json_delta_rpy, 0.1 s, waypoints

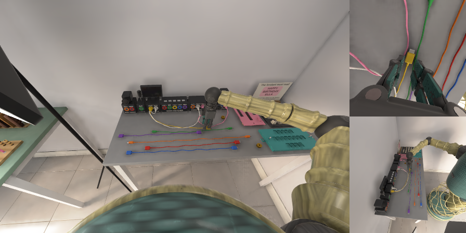R 651 -242 44, -1 -4 -100, -100 5 1, 28. Base. Camera 132 -5 645, 71 -3 -71, -5 -100 0

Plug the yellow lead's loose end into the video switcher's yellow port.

{"arm": {"position": {"x": 0.3, "y": -1.2, "z": -18.4}, "rotation": {"roll": -0.5, "pitch": -0.1, "yaw": 0.0}}, "base": {"forward": 0.3, "left": 0.0, "turn_left": 0.0}}
